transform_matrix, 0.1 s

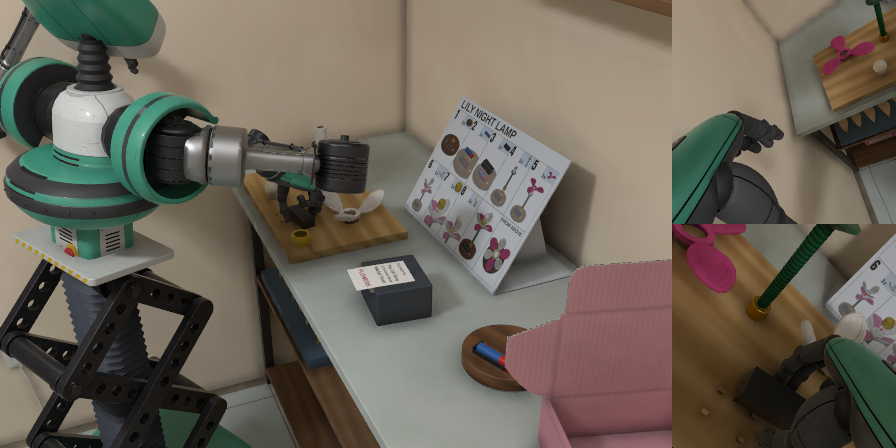R 431 -133 841, 0 0 -100, 93 -37 0, 45, tips 15 17 125, 23 77 126, 6 77 125, -10 40 66, -21 39 59. L 283 320 1137, -1 -1 -100, -96 29 0, 96, tips 15 12 123, 21 -106 124, 4 -106 125, -13 -107 122, -28 -104 102. Base. Camera -673 -1237 1649, 65 59 -47, 65 -76 -4
right matrix: 0.368 0.930 0.004 0.431 0.930 -0.368 -0.002 -0.133 -0.001 0.004 -1.000 0.841; gripper: 0.045; thumb: 0.015 0.017 0.125; index: 0.023 0.077 0.126; middle: 0.006 0.077 0.125; ring: -0.010 0.040 0.066; little: -0.021 0.039 0.059
left matrix: -0.289 -0.957 -0.007 0.283 -0.957 0.289 -0.007 0.320 0.009 0.005 -1.000 1.137; gripper: 0.096; thumb: 0.015 0.012 0.123; index: 0.021 -0.106 0.124; middle: 0.004 -0.106 0.125; ring: -0.013 -0.107 0.122; little: -0.028 -0.104 0.102
base: 0.000 0.000 0.000

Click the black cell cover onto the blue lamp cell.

right matrix: 0.368 0.930 0.004 0.431 0.930 -0.368 -0.002 -0.134 0.000 0.004 -1.000 0.840; gripper: 0.043; thumb: 0.015 0.020 0.125; index: 0.023 0.074 0.126; middle: 0.006 0.074 0.125
